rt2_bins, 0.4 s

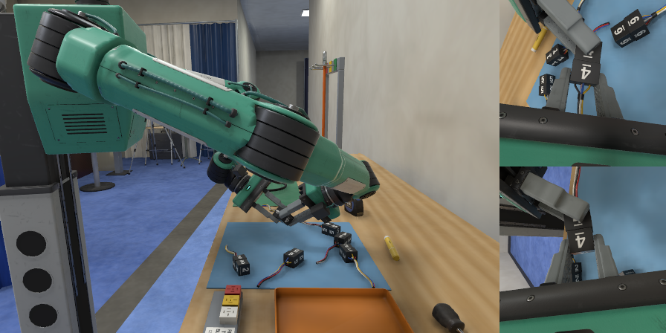R 505 -94 99, -71 44 -55, 68 20 -71, 27. L 491 -54 96, 71 -43 -56, -68 -19 -71, 29. Base. Camera 293 -905 415, 14 97 -21, 99 -15 -2

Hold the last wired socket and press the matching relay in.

0 127 128 128 128 128 128 139 128 128 128 128 128 128 255 128 128 128
